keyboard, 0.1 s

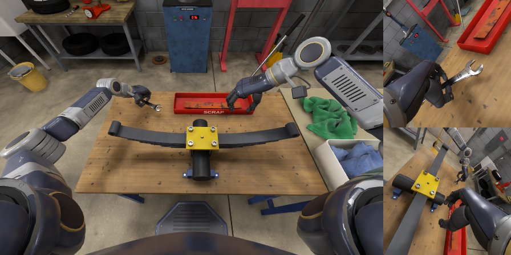R 179 397 349, 0 100 0, -98 0 19, 42, tips 15 18 125, 23 75 126, 6 75 126, -10 41 66, -21 39 60. L -252 581 552, 2 100 6, -47 6 -88, 7, tips 18 -31 107, 18 -61 109, 6 -45 64, -10 -42 58, -21 -41 52. Base. Head 0 56. Camera 644, 0 83 56, 100 0 0

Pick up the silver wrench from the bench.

R> a7 f1 w2 L> d10 r14 s14 e4 x7
